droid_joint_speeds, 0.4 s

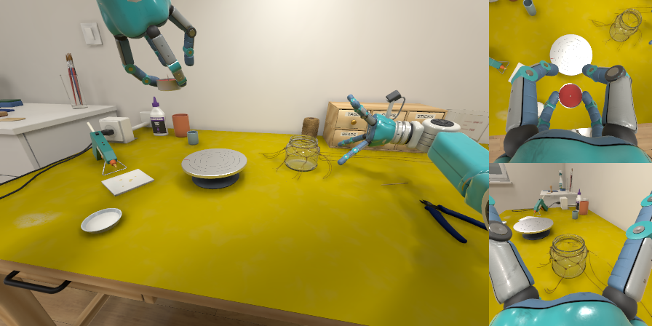R joints 9 31 52 70 103 -83 53, 439 -581 137, 85 52 0, 37 -61 -70, 126, tips 0 -105 99, 102 0 102, 0 104 100, -104 0 101. L joints 76 -4 -33 76 -143 86 -26, 517 -165 283, 42 -50 -76, -19 -87 47, 49, tips 0 31 123, 31 0 123, 0 -32 123, -32 0 123. Torso joints 408. Camera 152 -53 282, 74 -52 -43, -58 -81 0

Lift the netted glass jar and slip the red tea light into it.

[0.03, -0.02, -0.03, -0.02, -0.02, 0.03, -0.02, 0.00, 0.000, 0.000, 0.000, 0.000, 0.000, 0.000, 0.000, 0.000, 0.000, 0.000, 0.000, 0.000, 0.00, 0.00, 0.00, 0.00, 0.00, 0.00, 0.00, 0.73, 0.000, 0.000, 0.000, 0.000, 0.000, 0.000, 0.000, 0.000, 0.000, 0.000, 0.000, 0.000, 0.000]
